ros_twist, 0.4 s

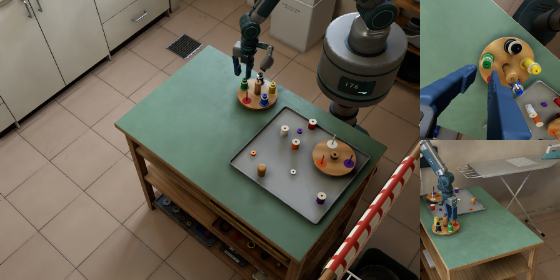R 265 -459 937, 7 0 -100, 15 99 1, 27. Base. Camera 1568 -210 2331, -55 -18 -81, -26 96 -4

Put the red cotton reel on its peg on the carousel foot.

twist: {linear: {x: 0.056, y: 0.125, z: 0.095}, angular: {x: -0.01, y: 0.00, z: -0.18}}
gripper: {position: 0.031}
cmd_vel: {linear: {x: 0.000, y: 0.000}, angular: {z: 0.000}}
